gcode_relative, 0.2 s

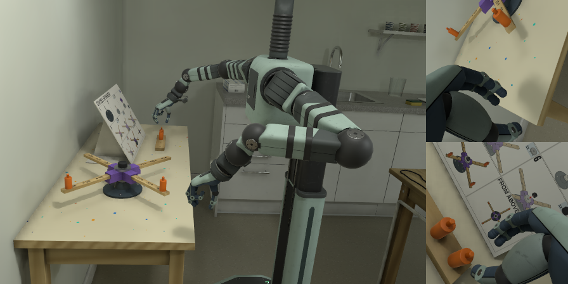R 449 -607 96, 2 1 -100, 96 26 2, 37, tips 13 15 104, 20 64 105, 5 64 105, -8 34 55. L 302 318 117, -1 1 -100, -88 48 2, 34, tips 12 -16 104, 20 -63 106, 5 -63 105, -8 -34 56. Base. Camera 397 1282 620, -11 -94 -31, -99 9 7

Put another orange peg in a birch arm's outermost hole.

T1 G91 G1 X0.4 Y0.7 Z-0.1
T2 G91 G1 X0.0 Y0.0 Z0.0 A0.0 B0.0 C0.0 S35.2
